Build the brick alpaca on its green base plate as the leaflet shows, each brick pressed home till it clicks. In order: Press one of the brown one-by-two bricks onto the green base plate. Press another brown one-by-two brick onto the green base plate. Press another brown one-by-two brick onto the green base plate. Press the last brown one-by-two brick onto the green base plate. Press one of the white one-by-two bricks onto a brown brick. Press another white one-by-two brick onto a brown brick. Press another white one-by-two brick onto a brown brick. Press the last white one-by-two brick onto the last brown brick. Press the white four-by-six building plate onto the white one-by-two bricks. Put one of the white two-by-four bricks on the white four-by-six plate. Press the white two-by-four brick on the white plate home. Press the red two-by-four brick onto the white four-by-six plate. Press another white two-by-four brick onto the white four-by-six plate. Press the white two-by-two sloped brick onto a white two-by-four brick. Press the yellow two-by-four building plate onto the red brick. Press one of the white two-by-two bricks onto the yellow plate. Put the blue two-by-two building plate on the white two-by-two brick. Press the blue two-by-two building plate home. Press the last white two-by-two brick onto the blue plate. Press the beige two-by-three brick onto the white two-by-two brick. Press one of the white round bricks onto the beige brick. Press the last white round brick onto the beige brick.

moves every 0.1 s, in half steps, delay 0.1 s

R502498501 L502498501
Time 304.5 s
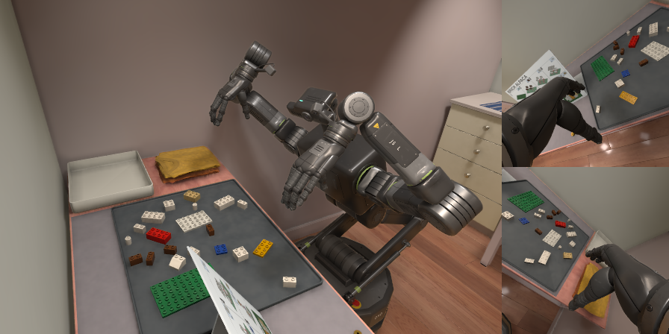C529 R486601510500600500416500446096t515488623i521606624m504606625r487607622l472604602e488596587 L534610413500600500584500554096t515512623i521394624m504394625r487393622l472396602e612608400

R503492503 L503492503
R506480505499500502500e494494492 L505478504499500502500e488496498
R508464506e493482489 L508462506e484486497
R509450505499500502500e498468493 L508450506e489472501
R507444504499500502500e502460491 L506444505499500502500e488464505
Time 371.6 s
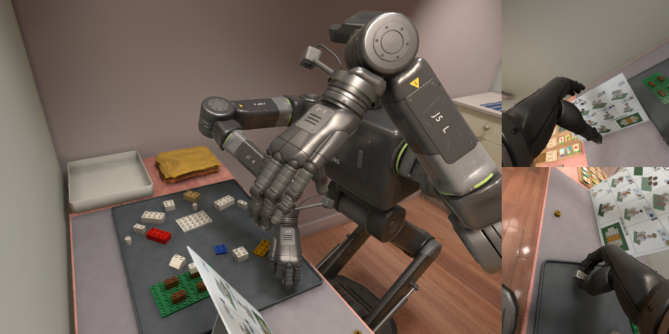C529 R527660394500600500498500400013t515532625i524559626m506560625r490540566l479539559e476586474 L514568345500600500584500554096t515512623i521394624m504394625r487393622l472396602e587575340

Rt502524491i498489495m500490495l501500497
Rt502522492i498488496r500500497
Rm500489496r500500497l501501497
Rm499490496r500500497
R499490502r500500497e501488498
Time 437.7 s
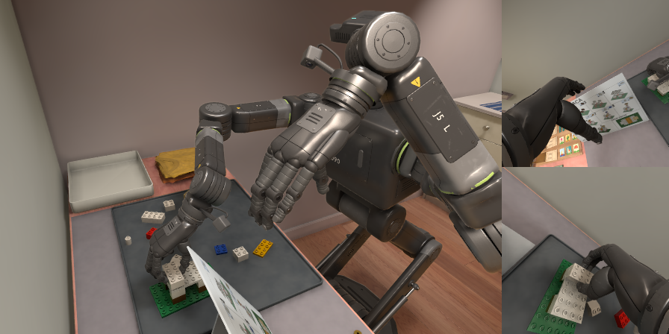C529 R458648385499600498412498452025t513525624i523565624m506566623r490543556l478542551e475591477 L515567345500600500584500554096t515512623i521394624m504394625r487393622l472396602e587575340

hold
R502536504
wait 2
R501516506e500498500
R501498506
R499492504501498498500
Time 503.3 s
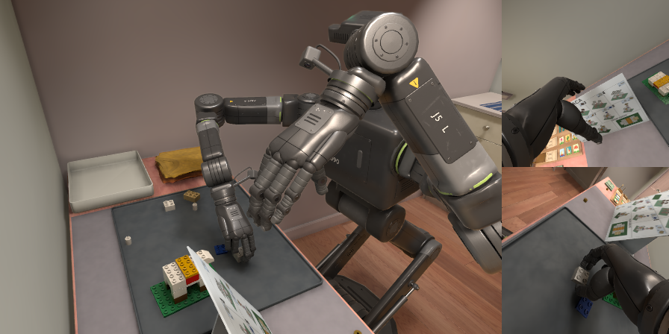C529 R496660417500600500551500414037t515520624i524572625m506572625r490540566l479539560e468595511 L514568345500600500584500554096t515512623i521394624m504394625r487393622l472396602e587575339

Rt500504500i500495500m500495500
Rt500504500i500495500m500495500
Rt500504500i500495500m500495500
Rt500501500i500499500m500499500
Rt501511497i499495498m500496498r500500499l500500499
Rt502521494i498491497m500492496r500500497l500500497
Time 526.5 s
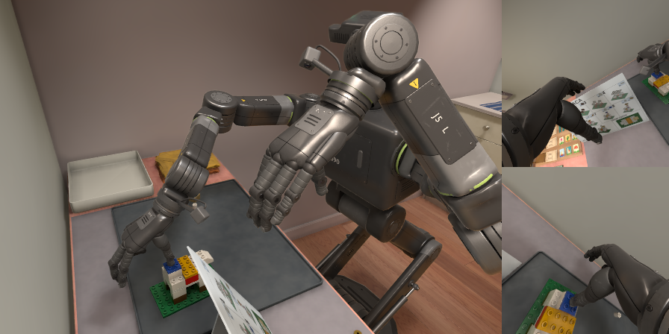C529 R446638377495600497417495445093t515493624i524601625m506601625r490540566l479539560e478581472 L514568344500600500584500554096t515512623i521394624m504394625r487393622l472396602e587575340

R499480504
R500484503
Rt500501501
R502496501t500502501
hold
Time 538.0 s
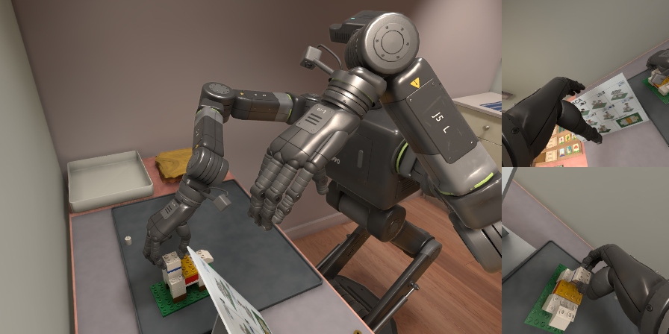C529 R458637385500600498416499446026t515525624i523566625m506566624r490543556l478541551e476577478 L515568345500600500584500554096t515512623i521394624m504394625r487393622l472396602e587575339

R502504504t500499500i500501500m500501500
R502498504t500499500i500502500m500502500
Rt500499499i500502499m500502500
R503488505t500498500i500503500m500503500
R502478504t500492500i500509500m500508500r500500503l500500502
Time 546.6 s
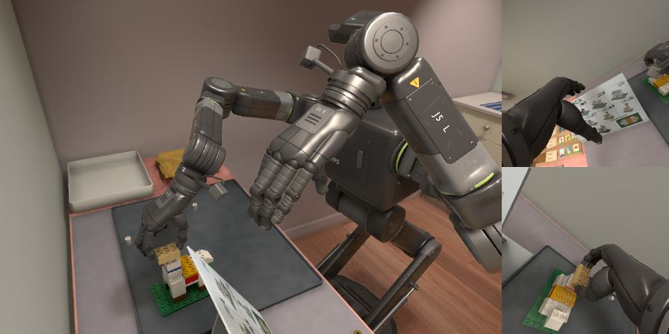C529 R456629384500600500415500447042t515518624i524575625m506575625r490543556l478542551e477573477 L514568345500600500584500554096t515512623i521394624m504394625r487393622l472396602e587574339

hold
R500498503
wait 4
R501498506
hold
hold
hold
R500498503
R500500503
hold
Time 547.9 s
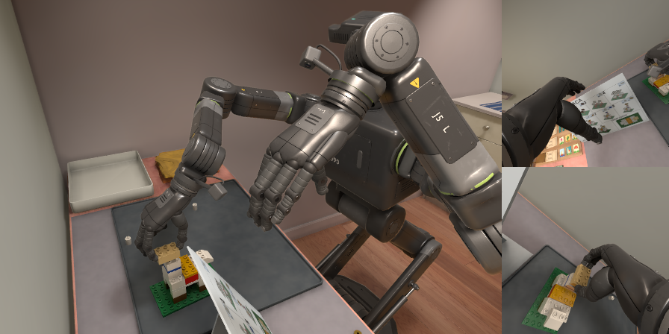C529 R456629384500600500415500447042t515518624i524575625m506575625r490543556l478542551e477573477 L514568345500600500584500554096t515512623i521394624m504394625r487393622l472396602e587574339

hold
hold
R502500504498498499500
R501504506
R499506504
R500506503
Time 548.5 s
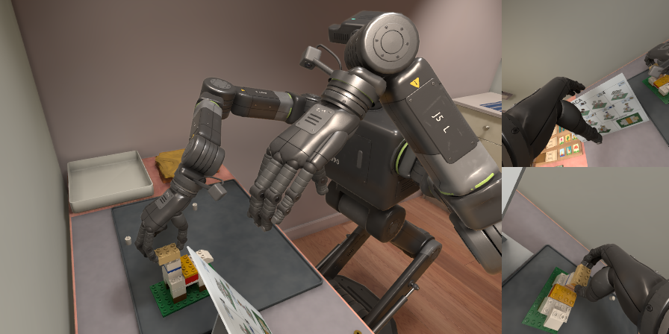C529 R456630384501600499415500447042t515518624i524575625m506575625r490543556l478542551e477574478 L514567345500600500584500554096t515512623i521394624m504394625r487393622l472396602e587574339

R502504501
R502506501
R502512501
R500516503
R500522503
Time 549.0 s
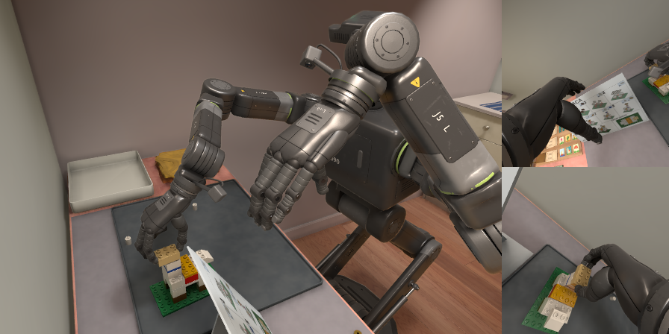C529 R456631384500600499415500447042t515518624i524575625m506575625r490543556l478542551e477574478 L515567345500600500584500554096t515512623i521394624m504394625r487393622l472396602e587574339

R500524503
R502522504
R502522504501500498500t502528493i499486497m500487497
hold
hold
R503514503t502521495i499489498m500490497
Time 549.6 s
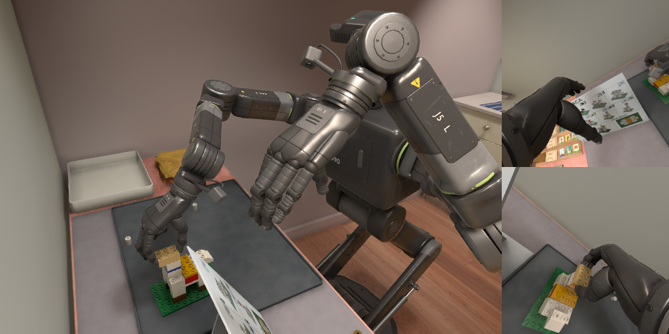C529 R456632384500600499415500447042t515518624i524574625m506574625r490543556l478542551e476575478 L515568345500600500584500554096t515512623i521394624m504394625r487393622l472396602e587575339

R503510503t501507499i500496499m500496499
R503504503t500499500i500501500m500501500
R503498503t500499500
Rt500499500i500502500m500502500
Rt500498500i500502500m500502500
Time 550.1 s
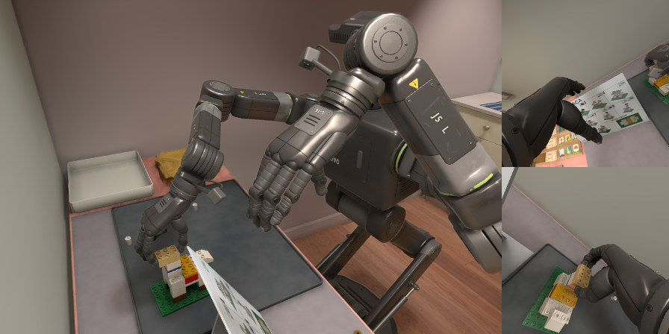C529 R456632384501600500415501447046t515515624i524576625m506576625r490543556l478542551e476575478 L514568344500600500584500554096t515512623i521394624m504394625r487393622l472396602e587574339

R502496504t500495500i500506500m500506500r500499501l500499501
Rt500496500r500497503
Rr500498506l501498505
Ri500501500r500499504l501499504
Rt501500500r500500503l501498504
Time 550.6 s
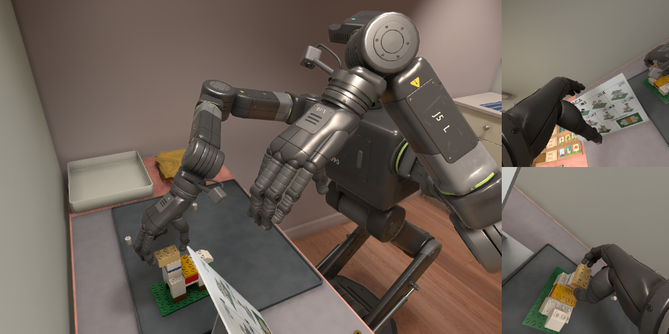C529 R456632384501600499415500447056t514511624i524582625m506582625r490540560l478540554e476575478 L514567345500600500584500554096t515512623i521394624m504394625r487393622l472396602e587574339

R499488504t501506500i500495500m500495500r500500505l500499505
R495474509m500490500
R480464527i500495500m500496500
R458468553t500504500i500495500m500496500e487484547
R439482576t499504500i500495500m500498500e480492567
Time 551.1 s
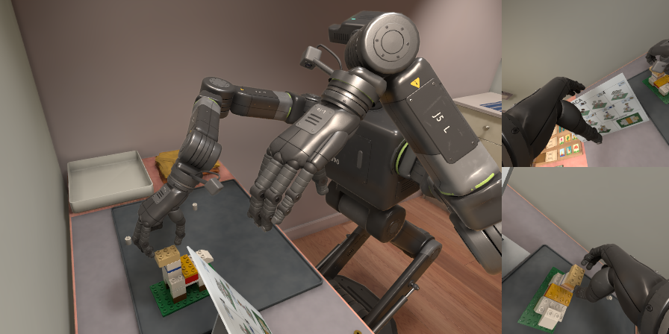C529 R452626389501600499415500447044t516517624i524576625m506576625r490540566l478539559e475572483 L515567344500600500584500554096t515512623i521394624m504394625r487393622l472396602e587574339

R427496587e478504576
R424512591t500499500i500500501m500500501e480514577
R424524591t501506500i500497500m500497500r500500499l501500499e482520574
R427532587502498501500t500501500i500499500m500499500r500500501l501500500e486524569
R429540584t500505500i500497499m500497499r500499500e489532563
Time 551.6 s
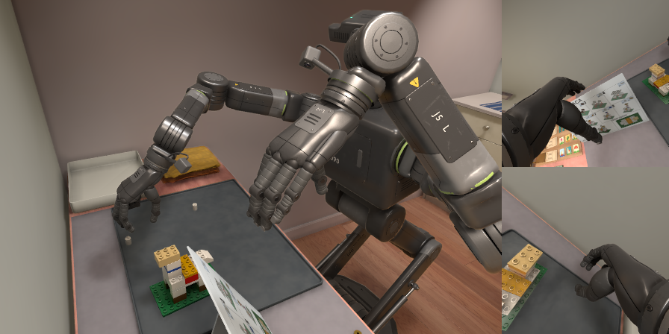C529 R435629408501600499415500447036t515521624i524572626m506572625r490540565l479539559e471574498 L514568345500600500584500554096t515512623i521394624m504394625r487393622l472396602e587574339

R432550581t500499500i500501500m500501500r500500501e492534559
R437562578m500501500e493536546
R448570566t500499500
R460574548
R476566529
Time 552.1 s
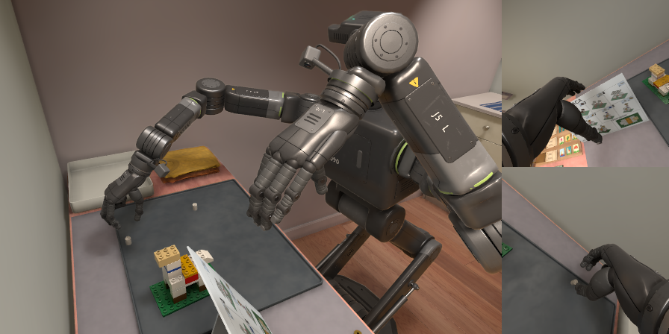C529 R418646427501600500416500446036t515521624i524572625m506573625r490540566l479539559e468584513 L514567345500600500584500554096t515512623i521394624m504394625r487393622l472396602e587574339

R490552515
R498530506
R502512501
hold
hold
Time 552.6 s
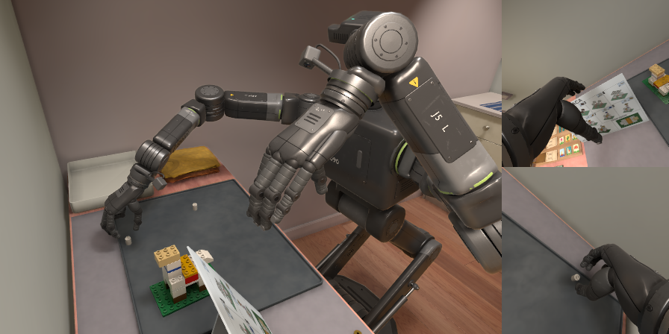C529 R416654428500600500416500446036t515521624i524572625m506573625r490540566l479539559e468588513 L514567345500600500584500554096t515512623i521394624m504394625r487393622l472396602e587574339

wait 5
R503498500
hold
hold
hold
R502508501t500505500i500495500m500496500
R502518501
R502524501i500495500m500496500
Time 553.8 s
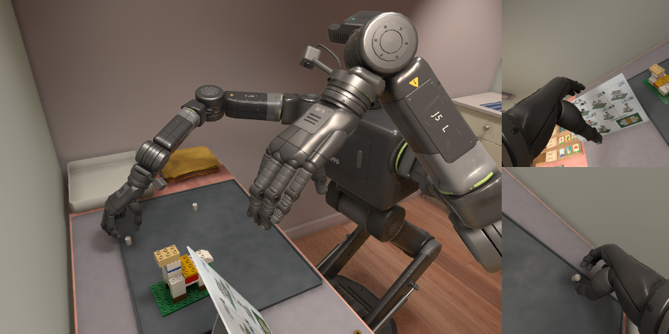C529 R416654428500600500416500446034t515522624i524571625m506572625r490540566l479539559e468589513 L514567345500600500584500554096t515512623i521394624m504394625r487393622l472396602e587574339

R502524501t500504500i500495500m500496500
R502518501i500495500m500496500
R500510500t500503500i500495500m500496500e499500492
Rt500503500i500494500m500496500
Rt500504500i500494500m500496500
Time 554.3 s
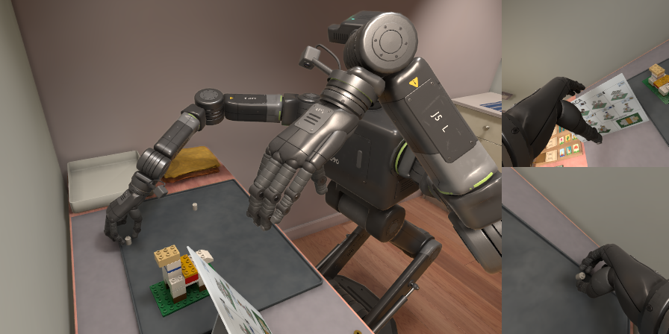C529 R416660428500600500416500446020t516529624i524562626m506565625r490540566l479539559e468591512 L514567345500600500584500554096t515512623i521394624m504394625r487393622l472396602e587574339

Ri500494500m500496500
R503498503t499504500i500494500m500496500
Rt499504500i500494500m500496500
Rt500499500i500499499m500495500
Rm500495500
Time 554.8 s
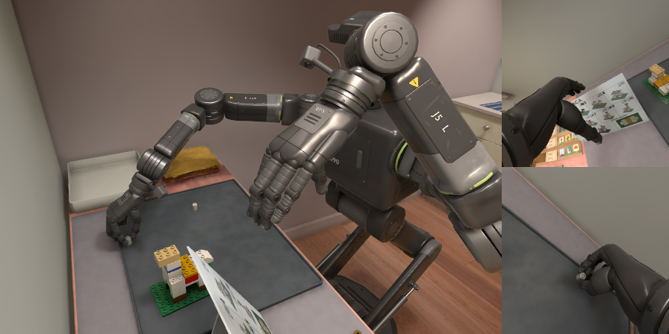C529 R416660428500600500416500446010t515532625i524555626m506559625r490540566l479539559e468591512 L514567345500600500584500554096t515512623i521394624m504394625r487393622l472396602e587574339

Rt501505499i499496499m500499500
Rt501512497i499493499m500499499r500500498l500501498
Rm500500499r500500497l500500497
Rt501511497m500497498l501500497
Ri498493497r500500497l501500497
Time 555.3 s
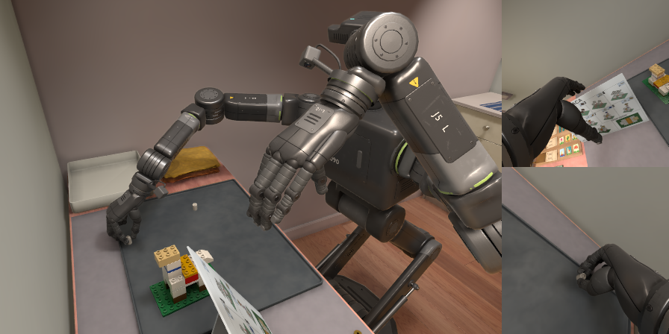C529 R416660428500600500416500446007t515534624i525554626m506558625r490540564l479539557e468591512 L514567345500600500584500554096t515512623i521394624m504394625r487393622l472396602e587574339

Rt501510497m500495497r500500497
R502500501t501511497l500500498
Rr500500497l500500498
Rt502512497l500500498
Rr500501497l500501498
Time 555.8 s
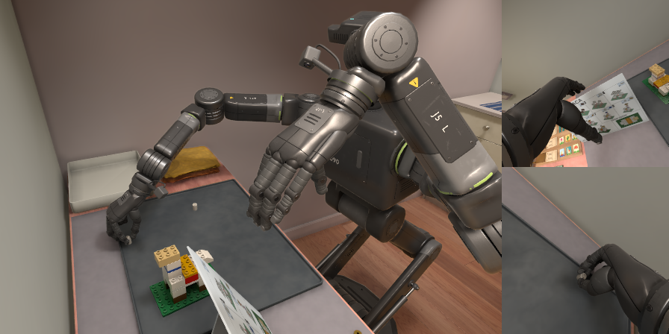C529 R416660428500600500416500446007t514533624i524553626m507558625r490540560l479539554e468591512 L514567345500600500584500554096t515512623i521394624m504394625r487393622l472396602e587574339

Rl500501498
Rt503512496i498493497r500501498
R502488501t503513496m499495498l500501499
R503472500r499501498
R509444492l500501499
R520422483m500494498r499501499l500501499
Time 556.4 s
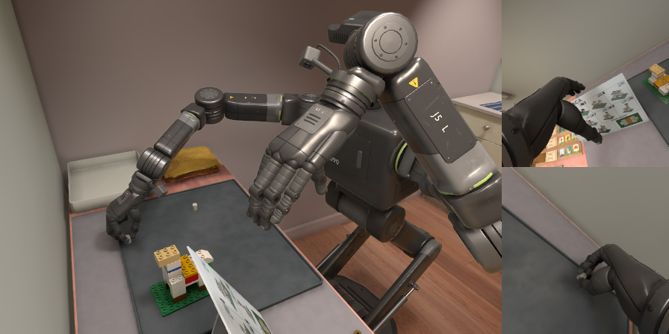C529 R416657428500600500416500446006t515534624i524552625m506558625r490541557l478541551e468589513 L514568345500600500584500554096t515512623i521394624m504394625r487393622l472396602e587574339

R534408469t502513496i498493498r500502499
R548408454e505452475
R560414443i497492497e507450467
R565422437e507456457
R571432431498500499500e508462450
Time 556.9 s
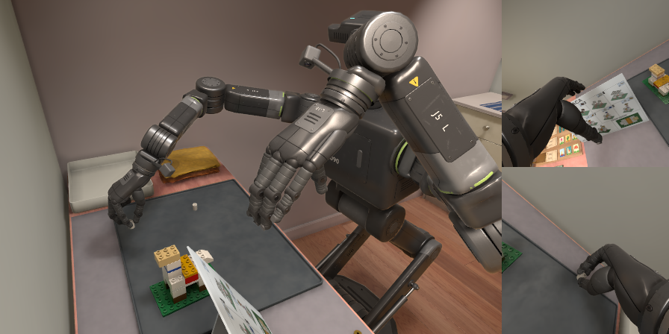C529 R427636418500600500416500446006t514535624i524552626m506559625r490543556l478542551e469578507 L514567345500600500584500554096t515512623i521394624m504394625r487393622l472396602e587574339

R573440428
R577448426
R580454426
R578460425
R577472426e523476428
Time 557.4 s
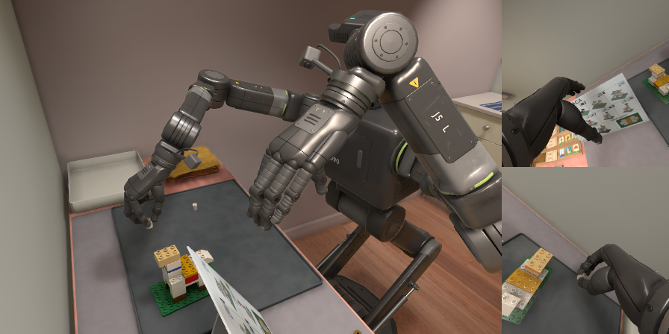C529 R446622400501600499416500446006t514534624i524552626m506559625r490543556l478542551e473570492 L514568345500600500584500554096t515512623i521394624m504394625r487393622l472396602e587574339

R564488439
R546508458498500499500
R526516478
R512518492
R504510501
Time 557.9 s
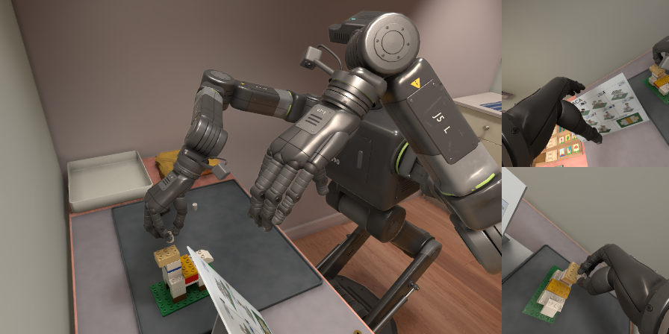C529 R458622388501600499416500446006t514534624i524552626m506559625r490543556l478542551e476569482 L514568344500600500584500554096t515512623i521394624m504394625r487393622l472396602e587574339

R500506503
R500502503
hold
hold
hold
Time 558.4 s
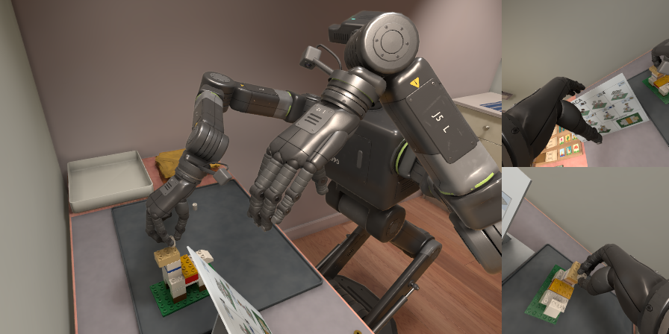C529 R459624388501600499416500446006t514534624i524552626m506559625r490543556l478542551e476570482 L514568345500600500584500554096t515512623i521394624m504394625r487393622l472396602e587574339

hold
hold
Rt504513496m500493497
hold
hold
R502496504
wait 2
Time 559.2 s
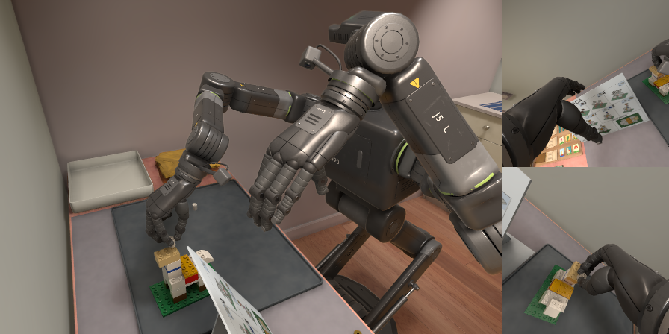C529 R459624388501600499416500446006t515534624i524553626m507558625r490543556l478542551e476570482 L514568345500600500584500554096t515512623i521394624m504394625r487393622l472396602e587574339

hold
R500498503496500502500
R501500506495500503500
R501504506495500503500
R502504504
R500504503
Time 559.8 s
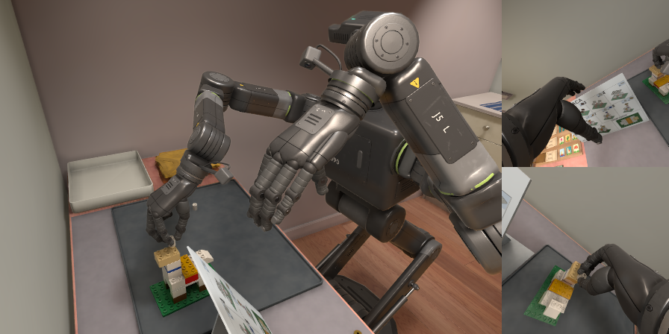C529 R459625388499600496416497446006t515534624i524553626m507558625r490543556l478542551e475571484 L514567345500600500584500554096t515512623i521394624m504394625r487393622l472396602e587574339

R502506501
R500506503
R502508504
R502512504
R502516501
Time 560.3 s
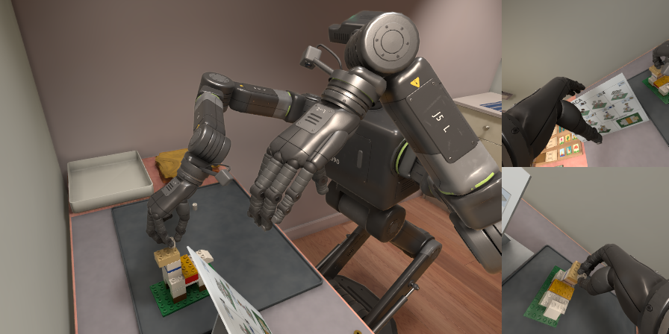C529 R459625388499600495416497446006t515534624i524552625m507558625r490543556l478542551e475571484 L514567345500600500584500554096t515512623i521394624m504394625r487393622l472396602e587574339

R502518501501500498500
hold
hold
hold
R503508503
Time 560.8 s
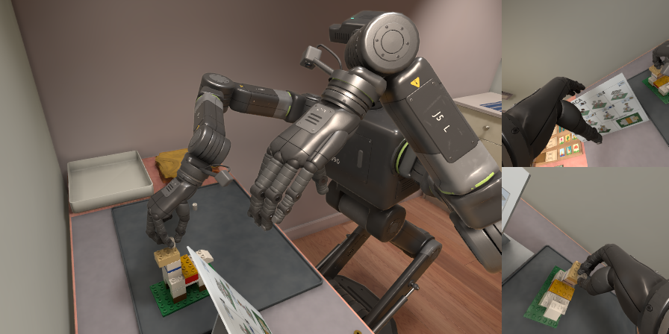C529 R458626388499600495416497446005t515534624i523551625m506558624r490543556l478542551e475572484 L514568345500600500584500554096t515512623i521394624m504394625r487393622l472396602e587574339

R503502503
R503498503
R503496503t501513496m499495498
hold
hold
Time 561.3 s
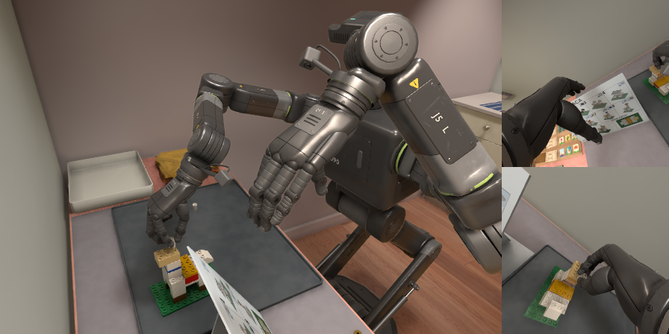C529 R459625388500600496416498446006t515534624i523552625m506558625r490543556l478542551e475571483 L514568344500600500584500554096t515512623i521394624m504394625r487393622l472396602e587574339

R503498503
hold
R502502504
R500506503
R500510503
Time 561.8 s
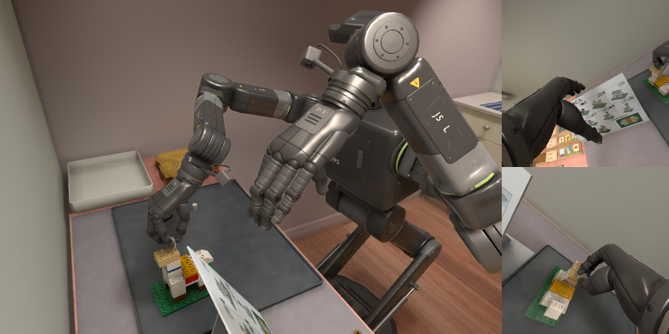C529 R459625388500600496416497446005t515534624i523552625m505558625r490543556l478542551e475571484 L514567345500600500584500554096t515512623i521394624m504394625r487393622l472396602e587574339

R500514503
R500514503
R500514503
hold
hold
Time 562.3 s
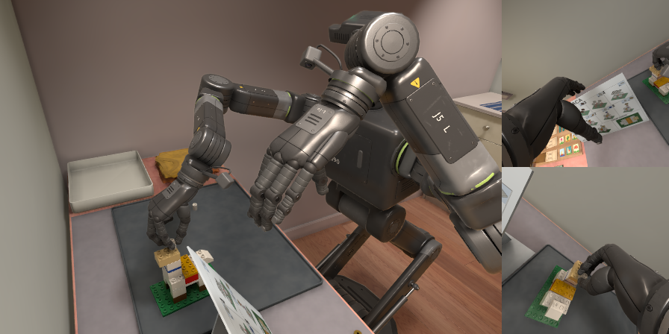C529 R459627388500600495416497446005t515534624i523551625m505558624r490543556l478542551e475572483 L514568344500600500584500554096t515512623i521394624m504394625r487393622l472396602e587574339

R501502506t501510497i499495498m500496499e501496498
R500498503t500503499i500498499m500498499e503494497
R500498503t500499500i500501500m500501500
Rt500499500
Rt500498500i500502500m500502500
Rt500498500i500502500m500502500
